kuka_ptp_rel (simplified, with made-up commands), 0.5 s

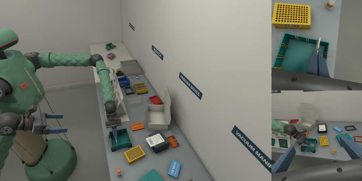R joints 23 52 20 125 -100 81 -9, 666 -470 456, 77 47 -43, 57 -81 13, 110. L joints 90 11 -108 81 -87 36 0, 858 -242 88, 20 -55 -81, -94 -35 0, 1. Torso joints 726. Base. Camera 1062 -986 1042, -6 81 -59, 100 7 0

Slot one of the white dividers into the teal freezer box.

R: PTP_REL {A1 -0.07, A2 -0.03, A3 0.04, A4 0.03, A5 -0.02, A6 -0.01, A7 -0.02}
L: PTP_REL {A1 -1.81, A2 -0.67, A3 -1.35, A4 -1.37, A5 -0.85, A6 -1.90, A7 -0.40}
L: GRIP(0.0)
